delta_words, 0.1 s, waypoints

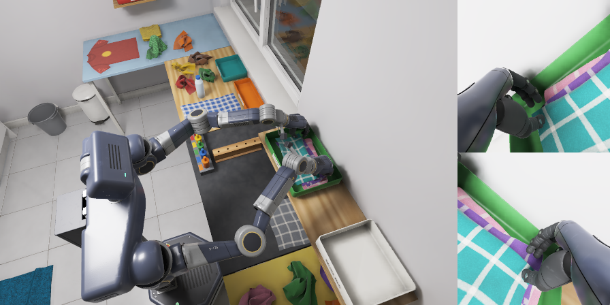R 323 958 549, 20 98 6, 90 -20 38, 25, tips 15 27 125, 24 67 125, 6 67 125, -10 40 66, -22 39 59. L 272 958 744, 24 97 7, -95 25 -20, 19, tips 14 -30 124, 24 -63 125, 7 -63 125, -10 -40 66, -22 -39 59. Base. Camera 1338, -5 82 57, 100 6 0

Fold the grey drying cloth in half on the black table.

R left 2 up 20 tipleft 1 open 6t500496500i500503500m500504500r500500499l501500499 L left 3 up 20 tipleft 1 open 6t501504500i500496500m500496500r500499500l501500500 B500500500
